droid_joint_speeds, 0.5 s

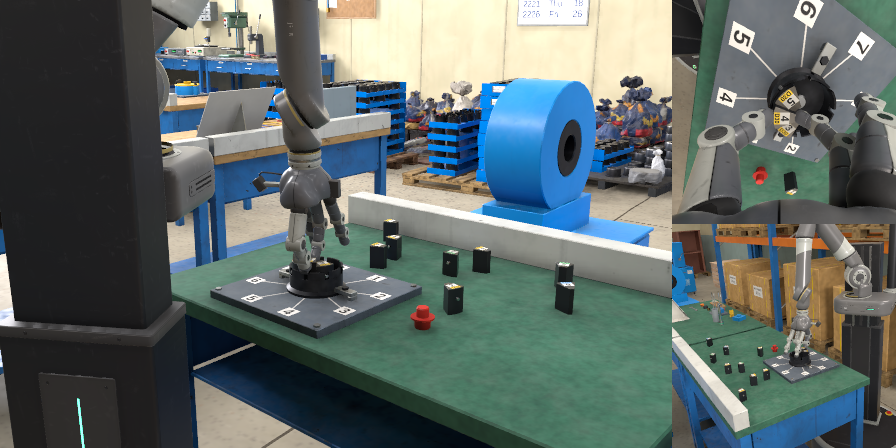R joints 65 29 20 144 -59 10 17, 296 -225 89, 7 -2 -100, 98 -19 7, 26, tips 0 -25 176, 30 99 175, 0 24 177, -30 107 171. Torso joints 836. Base. Camera -995 -504 512, 95 17 -26, 17 -98 -1

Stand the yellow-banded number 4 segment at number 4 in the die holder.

[-0.12, 0.04, -0.13, -0.01, -0.08, -0.08, 0.13, 0.92, 0.000, 0.000, 0.000, 0.000, 0.000, 0.000, 0.000, 0.000, 0.000, 0.000, 0.000, 0.000, 0.000, 0.000, 0.000, 0.000]
